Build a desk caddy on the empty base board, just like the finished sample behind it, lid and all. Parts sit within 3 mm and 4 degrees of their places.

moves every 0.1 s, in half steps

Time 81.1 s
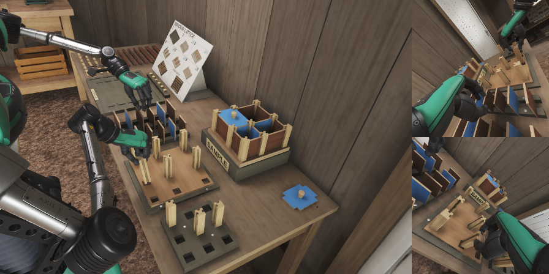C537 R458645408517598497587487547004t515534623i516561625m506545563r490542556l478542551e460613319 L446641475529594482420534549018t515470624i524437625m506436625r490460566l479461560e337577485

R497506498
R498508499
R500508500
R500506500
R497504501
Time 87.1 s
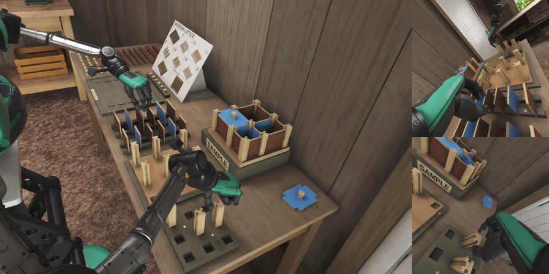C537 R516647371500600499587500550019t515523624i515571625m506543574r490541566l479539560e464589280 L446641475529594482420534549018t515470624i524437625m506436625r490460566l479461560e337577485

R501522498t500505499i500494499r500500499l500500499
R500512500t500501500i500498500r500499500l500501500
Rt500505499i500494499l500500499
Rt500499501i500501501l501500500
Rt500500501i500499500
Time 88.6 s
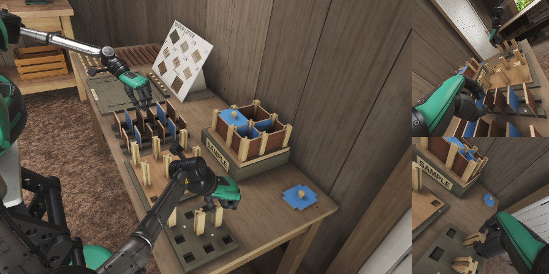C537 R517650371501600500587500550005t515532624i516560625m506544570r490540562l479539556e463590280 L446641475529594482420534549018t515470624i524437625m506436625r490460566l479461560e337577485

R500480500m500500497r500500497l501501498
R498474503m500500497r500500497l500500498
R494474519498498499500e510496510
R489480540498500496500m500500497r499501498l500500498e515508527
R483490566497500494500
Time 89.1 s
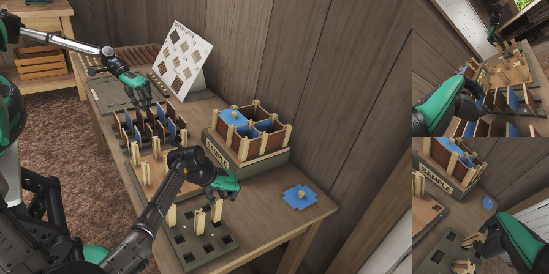C537 R515645375502600499587499550005t515532624i516560625m507544566r490540558l479540553e465589283 L446641475529594482420534549018t515470624i524437625m506436625r490460566l479461560e337577485

R479494585498500492500
R474496598497500489500m500501498r500501498l500501499
R474496602498502487500
R471496603497500489500
R472496597497500489500r500502499l500501500e508522595
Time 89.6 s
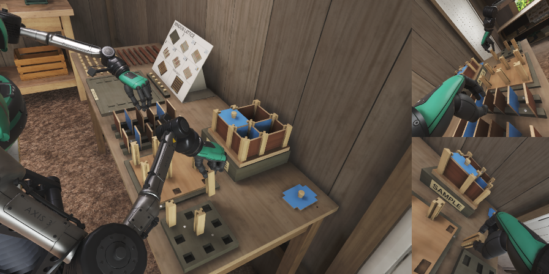C537 R510644399510599496586493550005t515532624i516560625m507545563r490542556l478541551e469600304 L446641475529594482420534549018t515470624i524437625m506436625r490460566l479461560e337577485

R476498583497500489500
R482502563
R491508536499500497500
R498510512501500498500
R500508500
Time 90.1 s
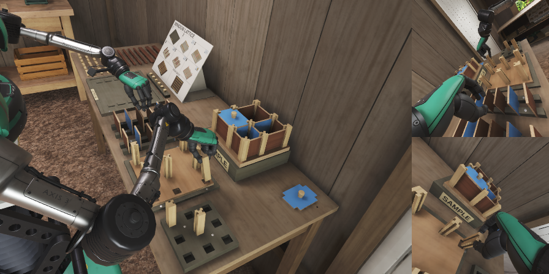C537 R506645414516599494586489550005t515532624i516560625m507545563r490543556l478542551e469602318 L446641475529594482420534549018t515470624i524437625m506436625r490460566l479461560e337577485

hold
hold
hold
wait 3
R500500500
R501504503501504503500
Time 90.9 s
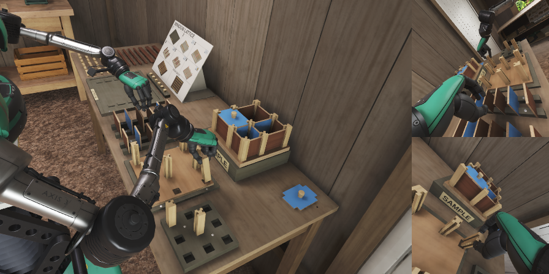C537 R506645413516599495586489550005t515532624i516560625m507545563r490543556l478542551e469603318 L446641475529594482420534549018t515470624i524437625m506436625r490460566l479461560e337577485

R500508504
R499510502501502503500
R500508500
R498504499
R496502500
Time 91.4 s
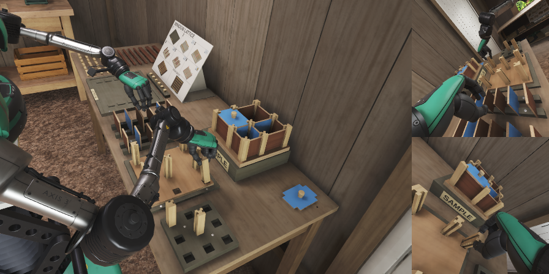C537 R506648414514599495587490548005t515532624i516560625m507545563r490543556l478542551e468603319 L446641475529594482420534549018t515470624i524437625m506436625r490460566l479461560e337577485

R493502500
R497502501501500503500
R503502499501500505500
R508504498504500509500
R512506495503500511500
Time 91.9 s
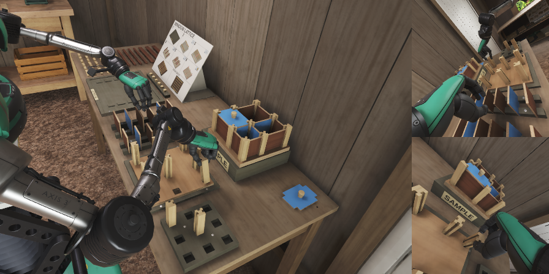C537 R506648414509600497587493548005t515532624i516560625m507545563r490543556l478542551e468603318 L446641475529594482420534549018t515470624i524437625m506436625r490460566l479461560e337577485

R514506496502500513500
R514506496502500513500
R511506497505500512500
R509506496503500511500
R506504497
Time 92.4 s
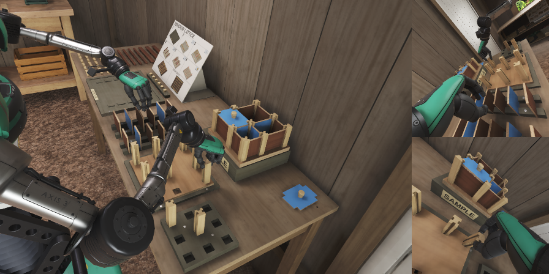C537 R509650413499600499588501548005t515532624i516560625m507545563r490543556l478542551e468603317 L446641475529594482420534549018t515470624i524437625m506436625r490460566l479461560e337577485

R503500499501500503500
R500500500
hold
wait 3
Rt503521492i504478491
Rt499500500i500499500
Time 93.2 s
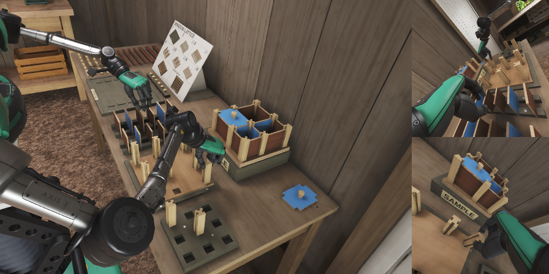C537 R509650413499600499588501548006t515532624i516560625m507545563r490543556l478542551e468603318 L446641475529594482420534549018t515470624i524437625m506436625r490460566l479461560e337577485

Rt500499500i499501500
Rt500499500i499501500
Rt500499499i499501499
Rt500498499i500502499
Rt500493500i500508500m500498503r500498504l501498502
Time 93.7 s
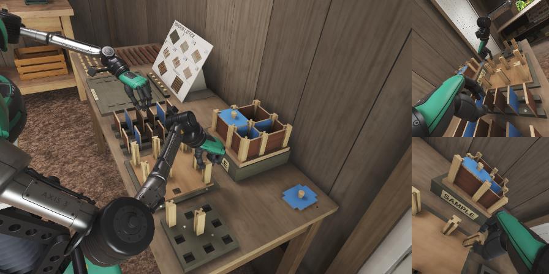C537 R509650413499600499588501548011t515528624i515564625m507545563r490543556l478542551e468603318 L446641475529594482420534549018t515470624i524437625m506436625r490460566l479461560e337577485

Rt500493500i500508500m500498505r500499503l501498503
Rt500496500i500505500m500499509r500498507l501498506
Rt500499500m500500506r500500504
R500496500m500501505r500500504l500499503
R500488500m500500502r500500502l500500502
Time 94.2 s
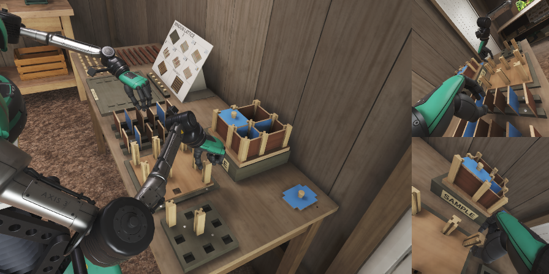C537 R509650413499600499588502548019t515523624i515571625m507543572r490542563l479539557e468603318 L446641475529594482420534549018t515470624i524437625m506436625r490460566l479461560e337577485

R500474500m499500502r500500502l500500502
R500462500
R497458485r500499501
R496460459r500499501e509482457
R493470427e503480426
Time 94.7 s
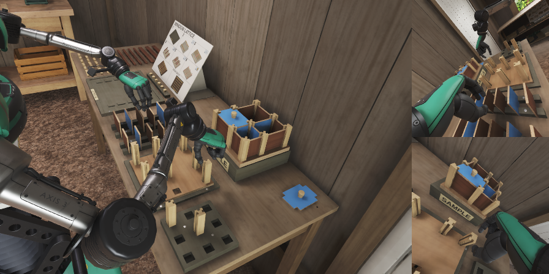C537 R509642409499600499588501548019t515523624i515571625m506543574r490541565l479539559e470600314 L446641476529594482420534549018t515470624i524437625m506436625r490460566l479461560e337577485

R491484403501498498500e494480402
R489496390r500500501e483478389
R489502386e478468386
R488502387e471454389
R489502390500498500500
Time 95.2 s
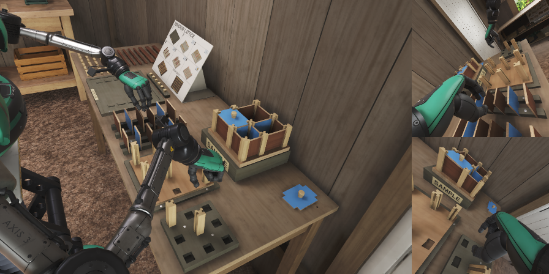C537 R506640382500600500587500549019t515523624i515571625m506543574r490540566l479539559e465593286 L446641475529594482420534549018t515470624i524437625m506436625r490460566l479461560e337577485

R490502400
R492504417
R495506444
R498510476
R500512496
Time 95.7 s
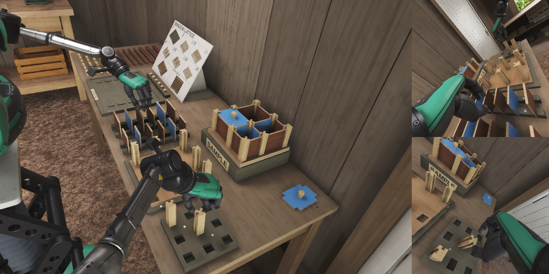C537 R504641364500600500587499550019t515523624i515571625m506543574r490540566l479539559e459581270 L446641475529594482420534549018t515470624i524437625m506436625r490460566l479461560e337577485

hold
hold
hold
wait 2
R498514499498500499500
R498530499
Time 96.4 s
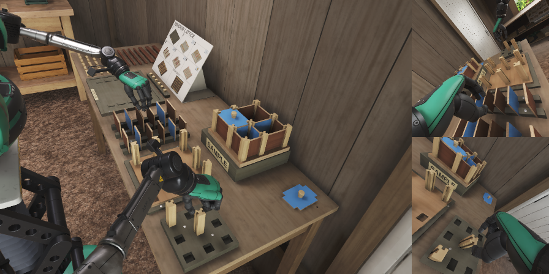C537 R504643364500600500587500550019t515523624i515571625m506543574r490540566l479539559e459581271 L446641475529594482420534549018t515470624i524437625m506436625r490460566l479461560e337577485

R498536499
R500530500501500498500t500502500i499498500
R500520500t500503500i500497500
R500512500t501513497i501487497m500500498r500500498l500500499
R500504500t500501500i500498500m500500501r499500500l500500501
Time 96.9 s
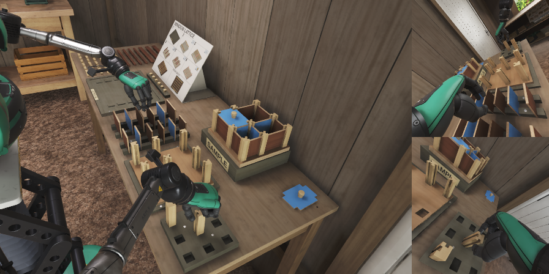C537 R504650364501600500587499550013t515527623i516566625m506543573r490541566l479539559e458584271 L446641475529594482420534549018t515470624i524437625m506436625r490460566l479461560e337577485

Rt501509498i501491498m500500499r500500498l500500499
Rt499495502i499505502m500501502r500500501l500500501
Rt500500501i500499501
Rt500503500i500495499m500500501r500500501l501500500
Rt503524492i504476491m500500497r500500498l501500498
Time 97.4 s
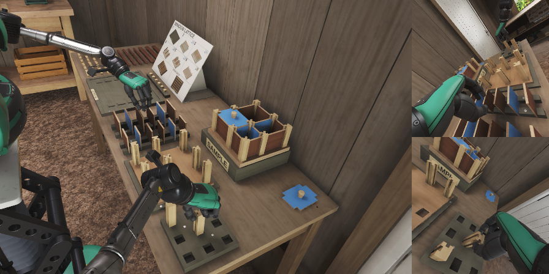C537 R504650364501600500587499550009t515529624i516563625m506544574r490540566l478539560e458584271 L446641475529594482420534549018t515470624i524437625m506436625r490460566l479461560e337577485

Rt500501500i500499500m501500500r500499500l501500500
Rt501512497i501489497m500500499r500500499l500500499
Rt503526490i504475489m500500498r500501498l500501498
Rt505538481i507463479m500500497r500500497l500500497
Rm500500497r500500497l501500497
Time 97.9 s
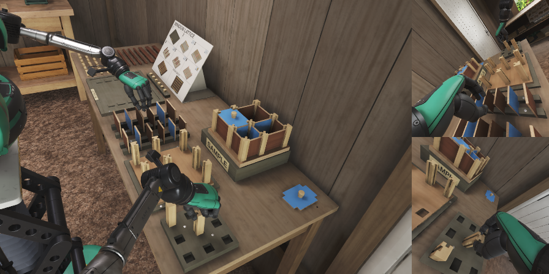C537 R504650364501600500587499550004t516533623i516560624m506544571r490541563l479540557e458584271 L446641475529594482420534549018t515470624i524437625m506436625r490460566l479461560e337577485

R500496500t505538480i508464479m500500497r500500497l501501498
R500492500m500500497r500500497l501501498
R500484500m500500497r500500497l500500498
R500478500
R493476508m500500497r500501497l500500498
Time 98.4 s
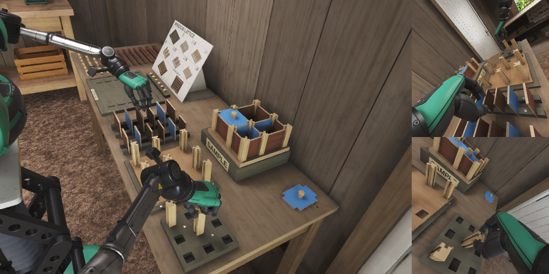C537 R504647364501600500587499550003t516534623i516560624m507544567r490540559l479540553e458583271 L446641475529594482420534549018t515470624i524437625m506436625r490460566l479461560e337577485

R484478523499500497500
R474484545499500495500
R463492564498500492500m500501498r499501499l500501499
R452496581496500491500e518562566
R447498589496502491500e518566582
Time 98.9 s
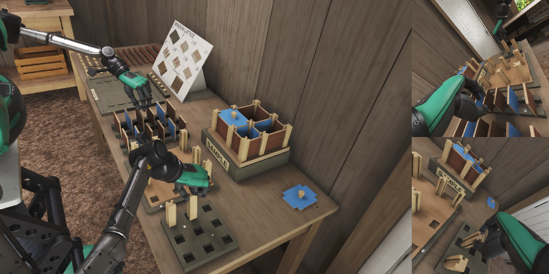C537 R497644377506600498587496550003t515534623i516560624m507545563r490542557l478541551e461592280 L446641475529594482420534549018t515470624i524437625m506436625r490460566l479461560e337577485

R447496592497500489500r500502499l500501499e513564590
R448496587497500489500e507558592
R453498579497500489500e503546587
R460500565498500492500
R473504542499500495500
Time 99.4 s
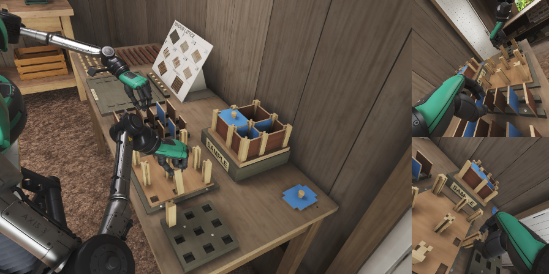C537 R485643398515599495586489549003t515534623i516560624m507545563r490543556l478542551e463606302 L446641475529594482420534549018t515470624i524437625m506436625r490460566l479461560e337577485

R487510518
R498510503
hold
hold
hold
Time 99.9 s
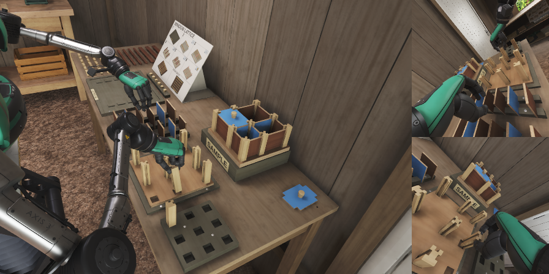C537 R483645400516599495586489549003t515534623i516560624m507545563r490543556l478542551e463607305 L446641475529594482420534549018t515470624i524437625m506436625r490460566l479461560e337577485

hold
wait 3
R500502500501500498500
R497506501
R496508500504502498500
R497508501
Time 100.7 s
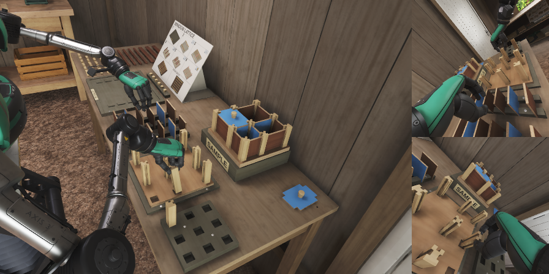C537 R483646401517598496586487549003t515534623i516560624m507545563r490543556l478542551e462608305 L446641475529594482420534549018t515470624i524437625m506436625r490460566l479461560e337577485

R499508502
R499504502
R496502500
R493502500
R497504501499500502500
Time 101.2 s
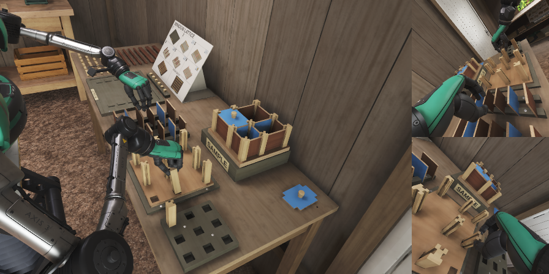C537 R482648401517598497586486548003t515534623i516560624m507545563r490543556l478542551e461609305 L446641475529594482420534549018t515470624i524437625m506436625r490460566l479461560e337577485

R504504500500500507500
R511504497503500511500
R512504495503500511500
R512506495503500511500
R511506497503500511500
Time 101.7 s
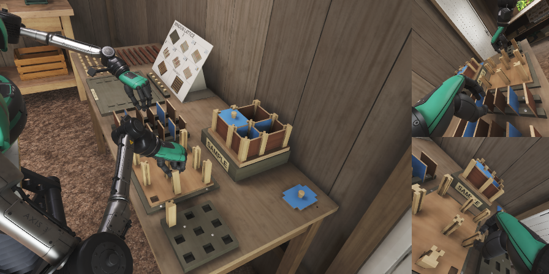C537 R484649400510600498587492548003t515534623i516560624m507545563r490543556l478542551e462608303 L446641475529594482420534549018t515470624i524437625m506436625r490460566l479461560e337577485

R512506495505500512500
R512504495505500512500
R506504497
hold
hold
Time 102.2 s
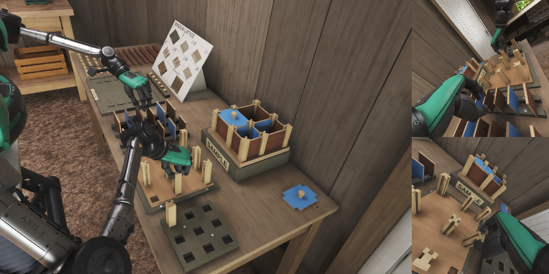C537 R486650400502600501588498548003t516534623i516560624m507545563r490543556l478542551e462607301 L446641475529594482420534549018t515470624i524437625m506436625r490460566l479461560e337577485

Rt504536481i508463479
R500500500
hold
hold
Rt502520493i504480492
Rt500499500i500499500
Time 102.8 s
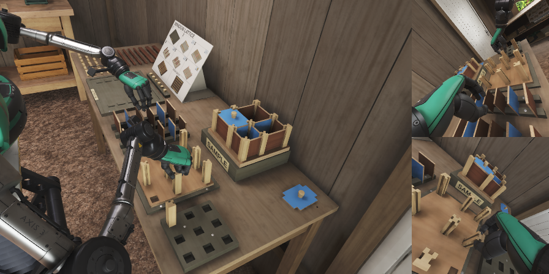C537 R486650400502600501588497548004t515534623i516560625m507545563r490543556l478542551e462607301 L446641475529594482420534549018t515470624i524437625m506436625r490460566l479461560e337577485

Ri499501500
Rt499499500i499501500
Rt500499499i500501499
Rt500498499i500502499
Rt500492500i499508500m500498503r500498504l500499503
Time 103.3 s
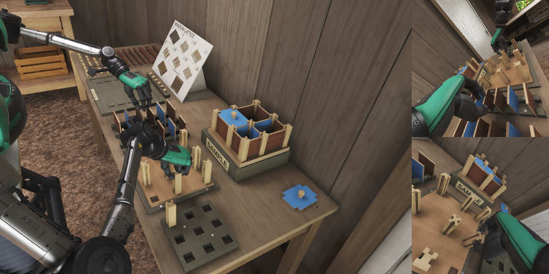C537 R486650400502600501588498548009t515530623i516564625m507545563r490543556l478542551e462607301 L446641475529594482420534549018t515470624i524437625m506436625r490460566l479461560e337577485

Rt500491501i499509501m500498507r500499503
Rt500494501i500505500m500498507r500498507l501498506
Rt500498501m500500506r500499504l500499503
R500496500i500499500m500501505r500500504
R500488500r500500502l500500502
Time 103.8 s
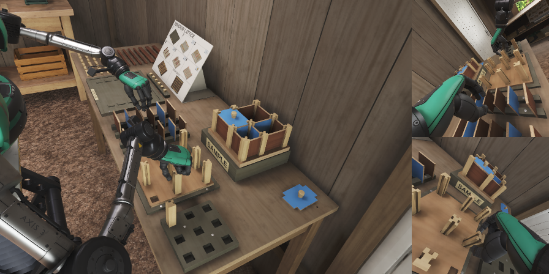C537 R486650400502600501588498548019t515523624i515571625m507543572r490541563l478540556e462607301 L446641475529594482420534549018t515470624i524437625m506436625r490460566l479461560e337577485

R500474500r500500502
R500462500r500500502
R501462487r500500502l501500502
R498472464499500502500r500499501e508476466
R499484437499498502500r500499501
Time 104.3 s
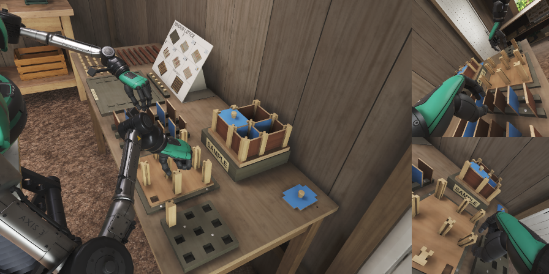C537 R486643397502600501588498548019t515523624i515571625m507543574r490541566l479540559e463604298 L446641476529594482420534549018t515470624i524437625m506436625r490460566l479461560e337577485

R497490420499498502500l500499501
R495494412
R495494412499498502500
R496496422
R498498439
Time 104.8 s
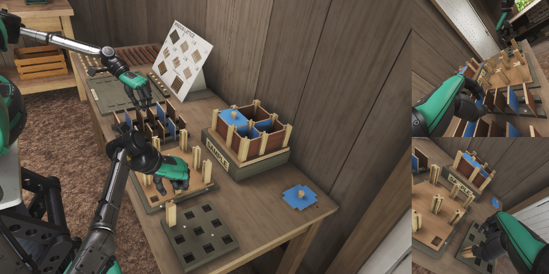C537 R485641375501600500587499550019t515523624i515571625m507543574r490540566l479539560e459591277 L446641475529594482420534549018t515470624i524437625m506436625r490460566l479461560e337577485

R498504460499500502500
R499510481
R500510496
hold
R500502500
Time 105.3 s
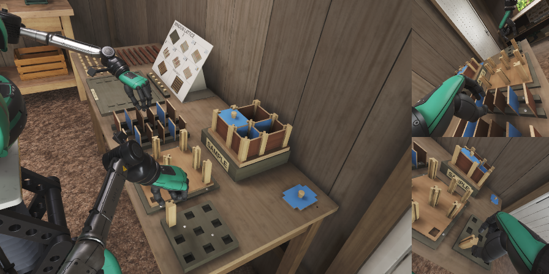C537 R484642370501600500587499550019t515523624i515571625m507543574r490540566l479539560e457587272 L446641475529594482420534549018t515470624i524437625m506436625r490460566l479461560e337577485

hold
hold
hold
R501514498498500499500
R501528498
R501536498
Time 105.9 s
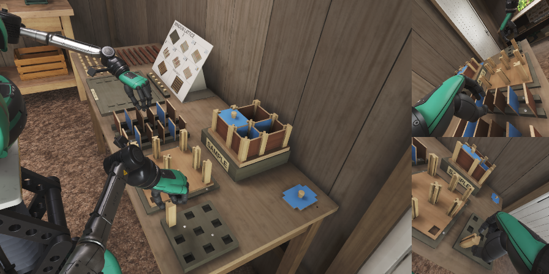C537 R484646370501600499587500550019t515523624i515571625m507543574r490540566l479539560e457588272 L446641475529594482420534549018t515470624i524437625m506436625r490460566l479461560e337577485

R500530500t500503500i500498500
R500522500t500504499i500497499l500500499
R498512499t501512498i501489498m500500498r500500498l501501498
Rt500502500i500499500m499500500r500500499l501500500
Rt501507499i501494499m500500499r500500498l500500499
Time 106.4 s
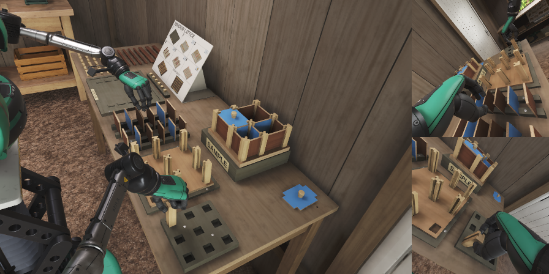C537 R484650370501600499587500550010t515530624i516565624m506543573r490540565l479539559e456590273 L446641475529594482420534549018t515470624i524437625m506436625r490460566l479461560e337577485

Rt499494501i499504501m500500502r500500501l500500501
Rt499501501i499499501m500500501
Rt500505499i500496499r500500501
Rt503524492i504477492m500500497r500501498l500500498
Rt500499500i500501500m500501500r499500500l500499500
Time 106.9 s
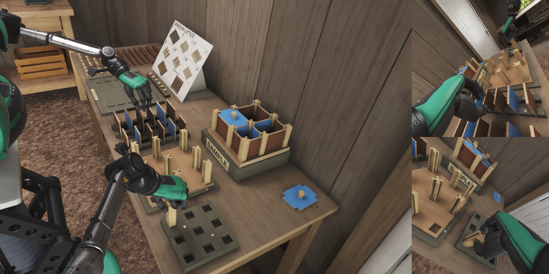C537 R484650370501600499587500550005t515533623i516563624m506543573r490541565l479539558e456590273 L446641475529594482420534549018t515470624i524437625m506436625r490460566l479461560e337577485

Rt501513496i501487496m500500499r500500499l500500499
Rt503528488i504473488m500500498r500500497l500501498
Rt505539480i507463480m500500497l501501497
Rm500500497r500500497
R500498500m500500497r500500497l501501498
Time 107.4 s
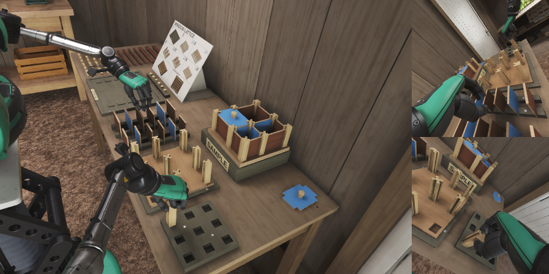C537 R484650370501600499587500550004t515534623i516562624m507544570r490540562l479540556e456590273 L446641475529594482420534549018t515470624i524437625m506436625r490460566l479461560e337577485

R500492500m500500497l500500498
R500484500m500500497r500500497l500500498
R500476500m500500497r500501497l500500498
R493474508
R484478521499500497500m500500497r500501498l500501498
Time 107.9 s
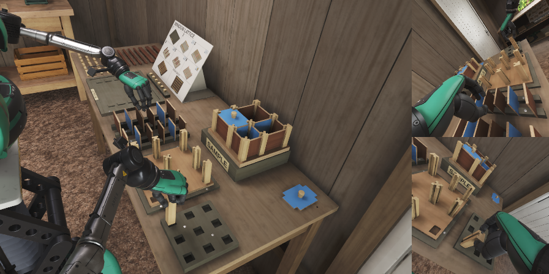C537 R484646371501600499587499550003t515534623i516562624m507544565r490541558l479540553e457589273 L446641475529594482420534549018t515470624i524437625m506436625r490460566l479461560e337577485

R470486536497500494500
R457490551497500489500e509554556
R447494564496500486500t506536481m500501499r499501499l500501499
R444496569496502486500
R447498564495502488500
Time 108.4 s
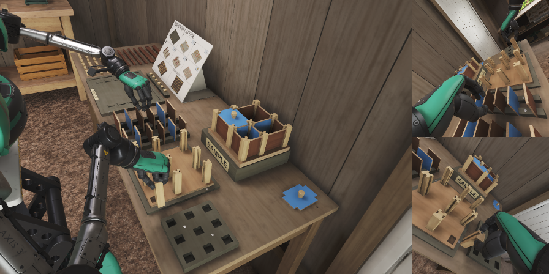C537 R472644385511599496587492549004t515534623i516562624m507545563r490542556l478542551e458603288 L446641475529594482420534549018t515470624i524437625m506436625r490460566l479461560e337577485

R454498552497500489500
R468502535498500492500
R487510515
R498510503
hold
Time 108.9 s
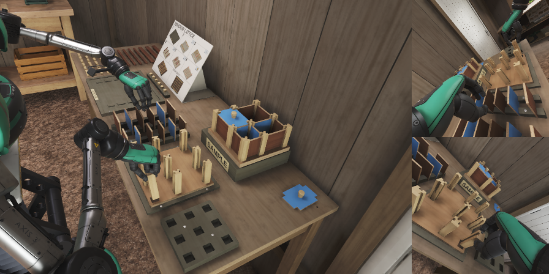C537 R467645391516599495586489549004t515534623i516562624m507545563r490542556l478542551e457611298 L446641475529594482420534549018t515470624i524437625m506436625r490460566l479461560e337577485

hold
hold
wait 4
R498500499501496498500
R494502499501492494500
R492504498501492494500
